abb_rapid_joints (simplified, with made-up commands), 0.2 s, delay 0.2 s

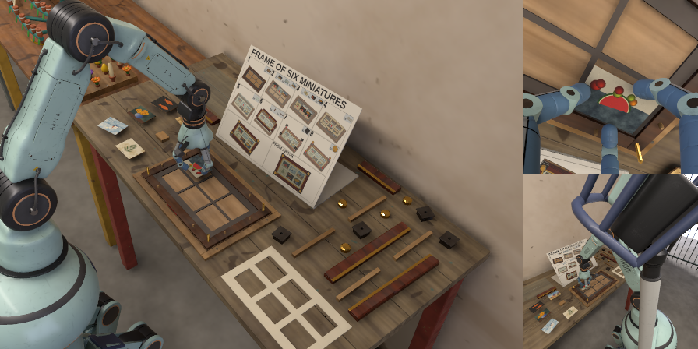R joints 10 21 111 4 38 -88, 424 -78 46, 0 1 -100, 26 96 1, 51, tips 0 -31 146, 30 16 147, -31 16 147. Torso joints 220. Base. Camera -368 -891 1075, 58 43 -69, 61 -80 1
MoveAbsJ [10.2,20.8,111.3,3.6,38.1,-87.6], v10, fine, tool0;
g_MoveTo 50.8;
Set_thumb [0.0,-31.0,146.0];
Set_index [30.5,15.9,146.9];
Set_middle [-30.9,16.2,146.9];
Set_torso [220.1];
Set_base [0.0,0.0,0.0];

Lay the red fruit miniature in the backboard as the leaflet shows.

MoveAbsJ [10.0,22.1,112.0,3.7,36.2,-87.6], v30, fine, tool0;
g_MoveTo 35.9;
Set_thumb [0.0,-28.3,145.7];
Set_index [23.6,13.0,145.1];
Set_middle [-23.9,13.6,145.1];
